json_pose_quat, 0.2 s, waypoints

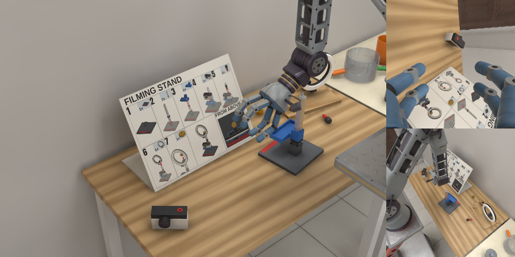R 559 242 213, 8 78 -62, 10 61 79, 72, tips 18 -44 147, 18 44 147, -18 44 147, -18 -44 147. Camera -223 996 1030, 65 -47 -60, -60 -80 -2
{"arm": {"position": [0.559, 0.242, 0.213], "rotation": [0.012, 0.063, 0.897, 0.438], "gripper": 0.072, "thumb": [0.018, -0.044, 0.147], "index": [0.018, 0.044, 0.147], "middle": [-0.018, 0.044, 0.147], "ring": [-0.018, -0.044, 0.147]}}

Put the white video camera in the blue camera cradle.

{"arm": {"position": [0.547, 0.276, 0.197], "rotation": [-0.034, 0.197, 0.870, 0.450], "gripper": 0.073, "thumb": [0.018, -0.045, 0.147]}}
